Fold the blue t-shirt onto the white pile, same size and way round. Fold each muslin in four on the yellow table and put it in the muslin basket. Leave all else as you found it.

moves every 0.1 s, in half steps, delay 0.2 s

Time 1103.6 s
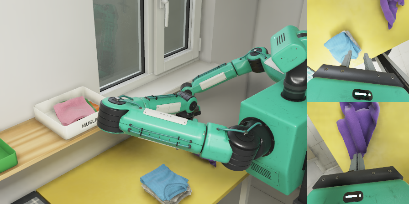C529 R547774660511598483413501450002e625677667 L530736574500600500600500504038e470657509

R488512518
R492510517500500500500e482512491
R497506509
hold
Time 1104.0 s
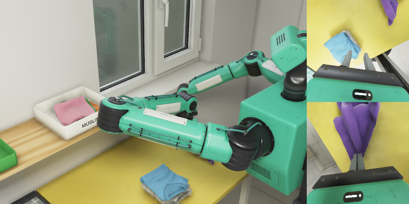C529 R544777665511598483414501450002e621681665 L530736574500600500600500504038e470657509

hold
hold
hold
hold
hold
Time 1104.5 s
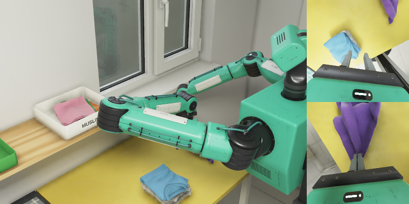C529 R543778666511598483414501450002e620681665 L530736574500600500600500504038e470657509

hold
hold
hold
hold
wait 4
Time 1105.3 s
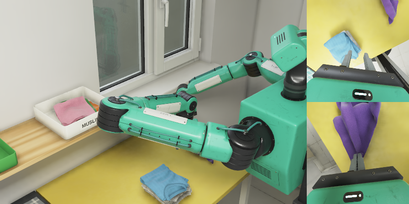C529 R543778666511598483414501450002e620681665 L530736574500600500600500504038e470657509

hold
hold
hold
hold
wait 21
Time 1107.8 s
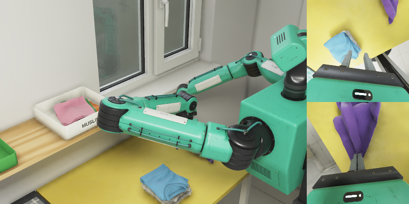C529 R543778666511598483414501450002e620681665 L530736574500600500600500504038e470657509

hold
hold
hold
hold
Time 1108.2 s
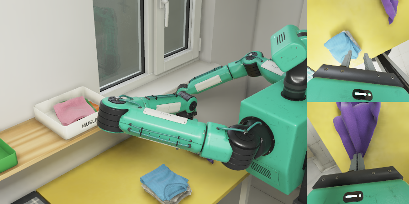C529 R543778666511598483414501450002e620681665 L530736574500600500600500504038e470657509

hold
hold
hold
hold
hold
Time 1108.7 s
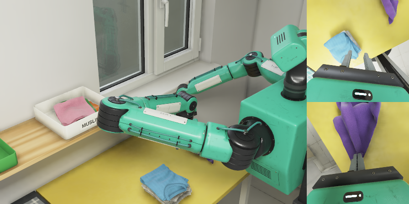C529 R543778666511598483414501450002e620681665 L530736574500600500600500504038e470657509

hold
hold
hold
hold
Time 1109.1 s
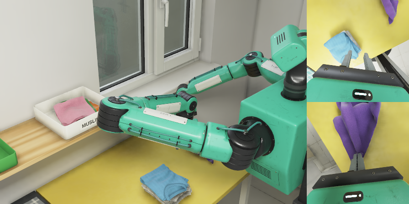C529 R543778666511598483414501450002e620681665 L530736574500600500600500504038e470657509

hold
hold
hold
hold
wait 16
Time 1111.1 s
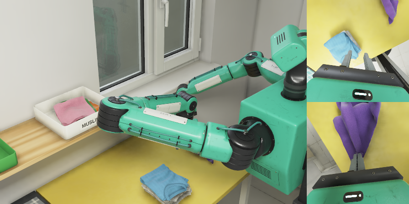C529 R543778666511598483414501450002e620681665 L530736574500600500600500504038e470657509

hold
hold
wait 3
R502490496
R504480495
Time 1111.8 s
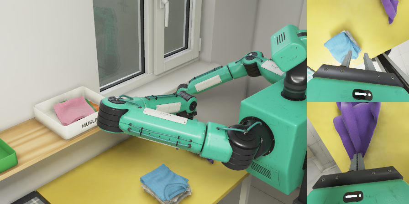C529 R543778666511598483414501450002e620681665 L530736574500600500600500504038e470657509

R504472492503500501500
R506468488
R508464487502500503500
R510458486502500503500
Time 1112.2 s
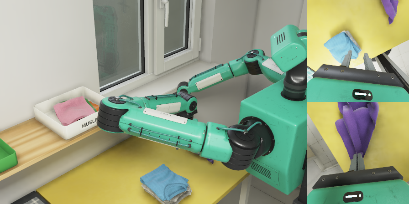C529 R544774665511598484414501449002e621679666 L530736574500600500600500504038e470657509

R510454483504500502500e512464504
R510452483504502502500
R511448480504500502500
R511446478504500502500
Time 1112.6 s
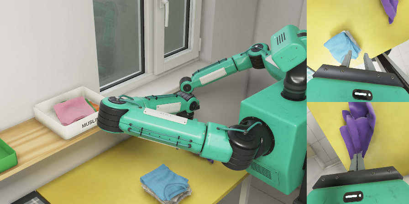C529 R545765661509599487414501449002e625672667 L530736574500600500600500504038e470657509

R513446477504500502500
R515446475504500502500e514462500
R515446473
R515444473503500501500
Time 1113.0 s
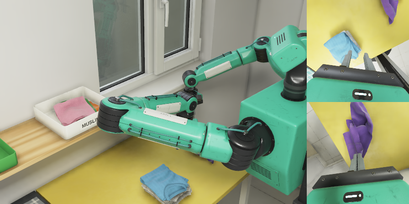C529 R548754657507599490414501450002e630664668 L530736574500600500600500504038e470657509

R515446473504500502500
R515446473504500502500
R515448473504500502500
R514448474e514466495
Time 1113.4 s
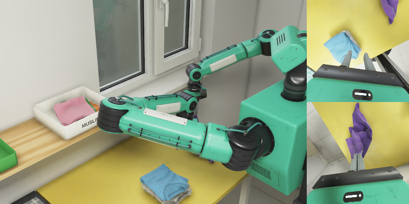C529 R551742651505600493414501449002e634656668 L530736574500600500600500504038e470657509

R514450474504500502500
R513452477505500504500
R512456479505500504500
R511460480504502502500
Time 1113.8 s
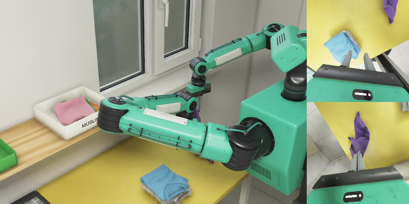C529 R553731645503600496414501449002e638648667 L530736574500600500600500504038e470657509

R509464484
R507468485503500501500
R507474485504500502500
R506482491e502486496
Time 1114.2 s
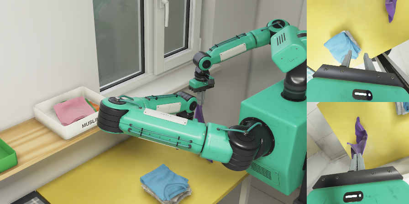C529 R555723642501600498413500450002e641643666 L530736574500600500600500504038e470657509

R503496501
R496508508
R492516513
R491518516
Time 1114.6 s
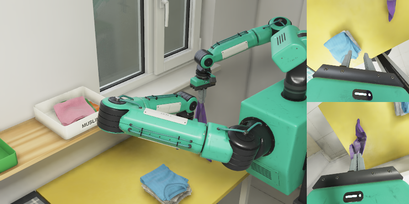C529 R556720641501600500413501450002e642641665 L530736574500600500600500504038e470657509

R491522518
R491524518498500501500
R490526521
R489528522499500498500
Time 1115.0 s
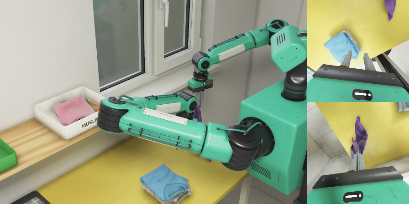C529 R553725645501600499413500450002e640644666 L530736574500600500600500504038e470657509

R487530523
R488534525e481520501
R488534525500500500500e481522501
R486534526497500499500e480528502
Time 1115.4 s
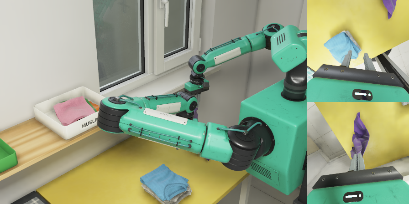C529 R550732650502600498414501450002e637648667 L530736574500600500600500504038e470657509

R486536526e480528502
R485538527
R485540527
R486542526
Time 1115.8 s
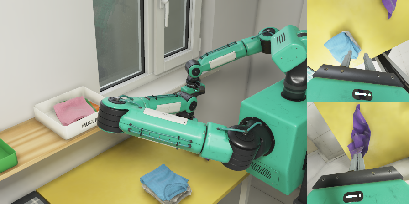C529 R547740657502600497414500450002e634653667 L530736574500600500600500504038e470657509

R486540526
R488540525
R487540523
R487540523e475530495
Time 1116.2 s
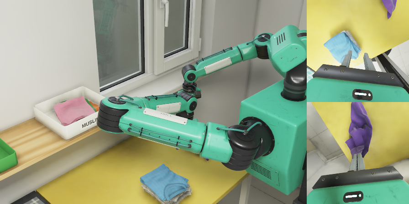C529 R544750663502600497414500450002e630660668 L530736574500600500600500504038e470657509

R487540523e474528494
R489538522e477530494
R490538521e479534495
R490536521e478530493
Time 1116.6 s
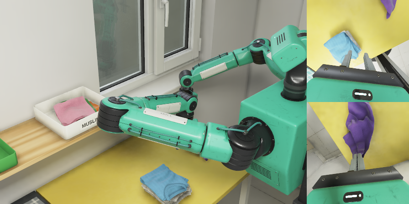C529 R540759668502600497414500450002e626666667 L530736574500600500600500504038e470657509

R491536518
R490532517
R491532516
R493530515
